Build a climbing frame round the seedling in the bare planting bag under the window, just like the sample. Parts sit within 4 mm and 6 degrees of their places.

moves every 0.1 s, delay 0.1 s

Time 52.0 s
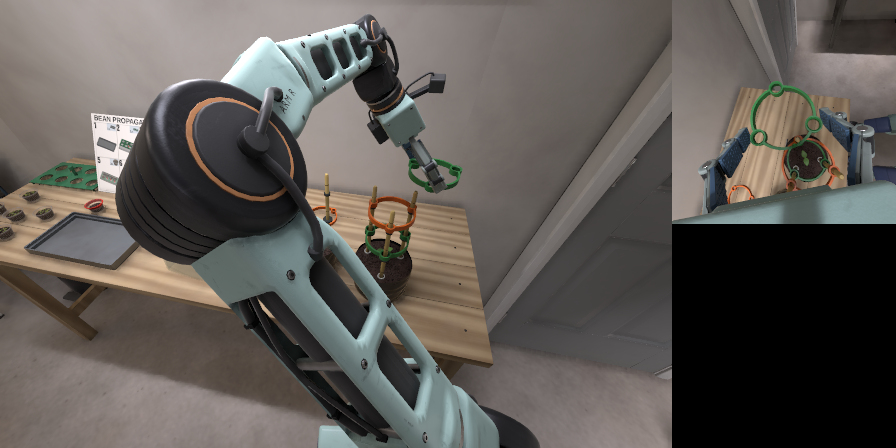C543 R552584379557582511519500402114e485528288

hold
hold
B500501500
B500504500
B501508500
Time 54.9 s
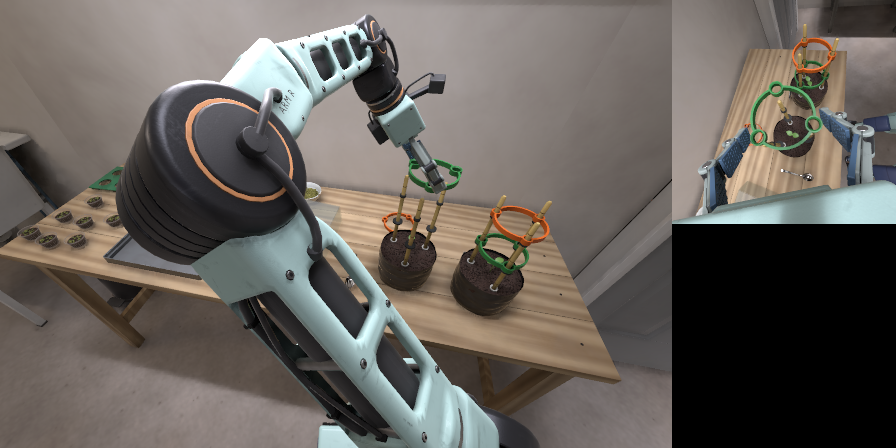C543 R552584379557582511519500402114e485529288

hold
hold
hold
hold
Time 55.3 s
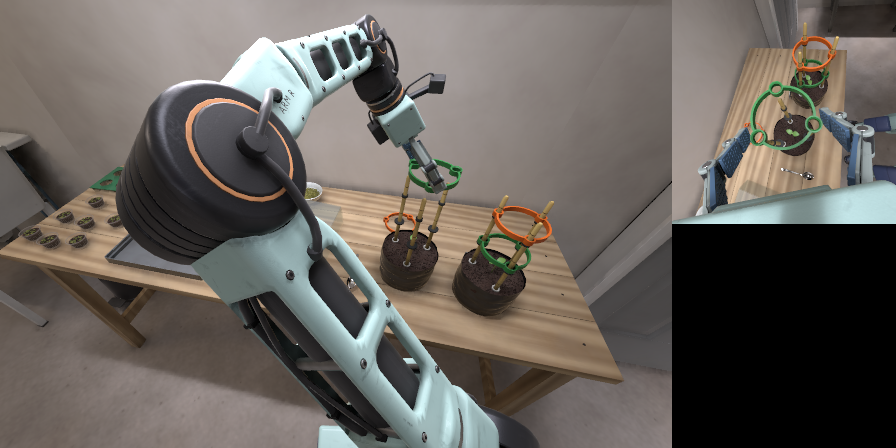C543 R552584379556582511519500402114e485529288

R499506500
R497512500
R496515501
R497515501
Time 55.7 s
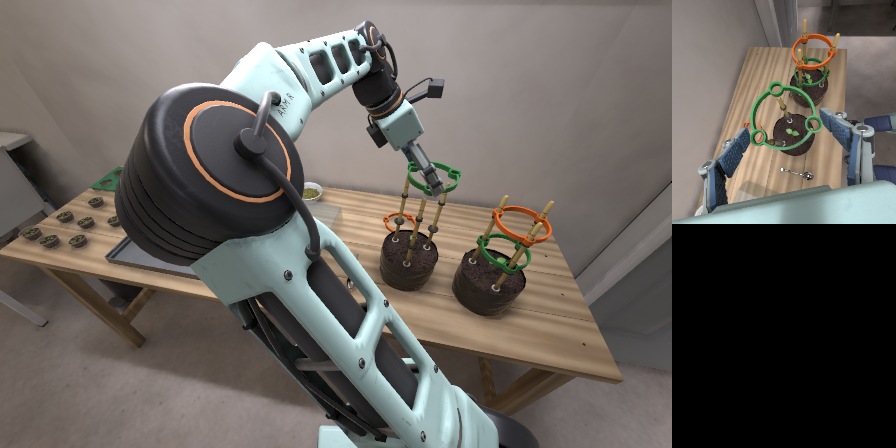C543 R552587379556582511519500402114e484529288

R499515500
R500515500
R499521500
R499528500
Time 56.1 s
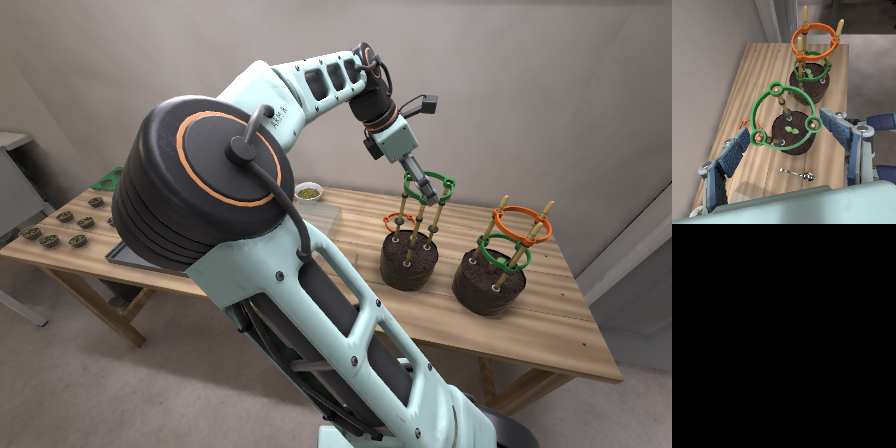C543 R551593379557582511519500402114e483531289

R500529500
R500527500
R500528500
R499531500
